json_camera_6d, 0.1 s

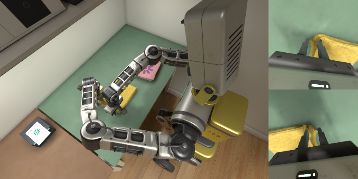R -109 129 827, 2 51 86, -50 75 -43, 29. L -220 77 861, 2 51 86, 50 -75 44, 30. Base. Camera 1595, -2 -51 -86
{"right": {"position": [-0.109, 0.129, 0.827], "rotation": [0.868, 0.417, -0.268, -0.495, 0.753, -0.433], "gripper": 0.029}, "left": {"position": [-0.220, 0.077, 0.861], "rotation": [-0.867, -0.421, 0.265, 0.497, -0.750, 0.435], "gripper": 0.030}, "base": [0.000, 0.000, 0.000]}

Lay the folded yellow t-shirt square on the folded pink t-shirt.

{"right": {"position": [-0.108, 0.119, 0.815], "rotation": [0.869, 0.418, -0.265, -0.495, 0.751, -0.437], "gripper": 0.033}, "left": {"position": [-0.219, 0.067, 0.849], "rotation": [-0.867, -0.420, 0.266, 0.497, -0.753, 0.431], "gripper": 0.033}, "base": [0.000, 0.000, 0.000]}
